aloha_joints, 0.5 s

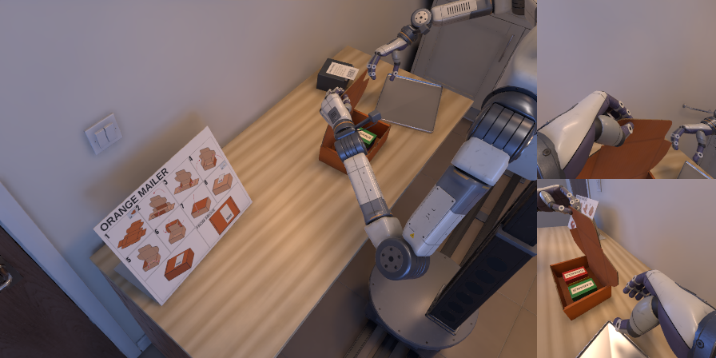R joints 67 64 -92 93 129 -37 -30, 508 -225 164, -26 44 -86, 79 61 6, 50, tips 15 15 124, 21 79 126, 4 79 125, -13 80 121, -27 82 109. L joints 3 37 -24 119 66 -14 24, 499 72 271, 25 -90 -36, -88 -6 -47, 0, tips 18 -45 121, 22 -59 125, 4 -55 123, -13 -54 122, -28 -56 109. Torso joints 846. Base. Camera 52 971 1103, 40 -48 -78, -77 -64 0
[0.048, 0.651, -0.424, 2.070, 1.148, -0.240, 0.425, 0.00, 0.018, -0.045, 0.121, 0.022, -0.059, 0.125, 0.004, -0.055, 0.123, -0.013, -0.054, 0.122, -0.028, -0.056, 0.109, 1.171, 1.115, -1.607, 1.624, 2.256, -0.645, -0.519, 0.52, 0.015, 0.015, 0.124, 0.021, 0.079, 0.126, 0.004, 0.079, 0.125, -0.013, 0.080, 0.121, -0.027, 0.082, 0.109, 0.846, 0.000, 0.000, 0.000]

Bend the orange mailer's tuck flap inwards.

[0.260, 0.876, -0.905, 1.957, 1.013, 0.412, 0.366, 0.00, 0.017, -0.064, 0.112, 0.020, -0.038, 0.116, 0.004, -0.051, 0.121, -0.013, -0.053, 0.122, -0.028, -0.055, 0.109, 1.075, 1.065, -1.534, 1.562, 2.469, -0.479, -0.438, 0.52, 0.015, 0.014, 0.124, 0.021, 0.079, 0.126, 0.004, 0.079, 0.125, -0.013, 0.081, 0.121, -0.027, 0.082, 0.110, 0.846, 0.000, 0.000, 0.000]
